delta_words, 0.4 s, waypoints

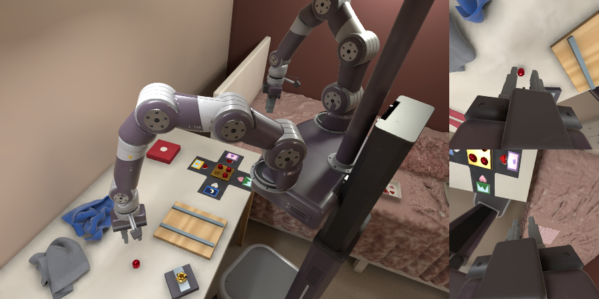R 251 640 1077, 0 100 0, -1 0 100, 20. L -220 815 527, 0 100 0, 95 0 31, 30. Base. Camera 1676, 6 63 77, 100 -9 0

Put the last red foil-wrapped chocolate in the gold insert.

R away 1 tipaway 0 L left 1 away 1 tipaway 0 B500499545
